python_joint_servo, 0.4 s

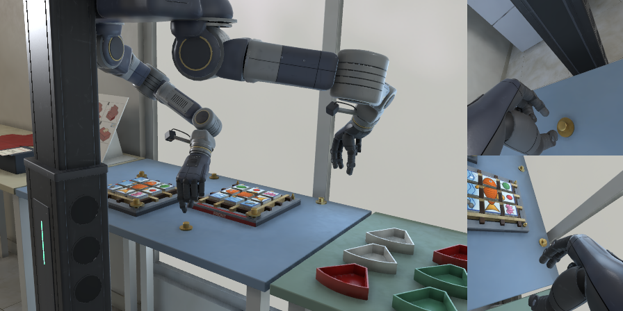R joints 57 83 -99 75 114 -54 -53, 544 -249 174, 0 -1 -100, 50 87 -1, 50, tips 15 14 125, 24 78 125, 7 79 126, -10 40 66, -21 39 60. L joints 25 67 -118 102 99 -57 -80, 217 12 65, 0 -1 -100, 86 50 0, 13, tips 15 -27 124, 15 -67 125, 6 -43 74, -10 -40 66, -21 -40 59. Torso joints 651. Base. Camera -534 -953 491, 67 71 -23, 73 -68 2
right.servo_j([0.990, 1.445, -1.731, 1.312, 1.992, -0.934, -0.924])
right.gripper.move(0.050)
right.move_thumb(0.015, 0.014, 0.125)
right.move_index(0.024, 0.078, 0.125)
right.move_middle(0.007, 0.079, 0.126)
right.move_ring(-0.010, 0.040, 0.066)
right.move_little(-0.021, 0.039, 0.060)
left.servo_j([0.438, 1.176, -2.052, 1.782, 1.731, -0.997, -1.396])
left.gripper.move(0.013)
left.move_thumb(0.015, -0.027, 0.124)
left.move_index(0.015, -0.067, 0.125)
left.move_middle(0.006, -0.043, 0.074)
left.move_ring(-0.010, -0.040, 0.066)
left.move_little(-0.021, -0.040, 0.059)
torso.move(0.651)
base.move(0.000, 0.000, 0.000)

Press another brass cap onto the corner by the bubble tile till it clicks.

right.move_thumb(0.014, 0.014, 0.125)
right.move_index(0.024, 0.079, 0.125)
left.servo_j([0.431, 1.161, -2.066, 1.767, 1.723, -0.996, -1.405])
left.gripper.move(0.012)
left.move_index(0.015, -0.066, 0.125)
left.move_little(-0.021, -0.039, 0.060)
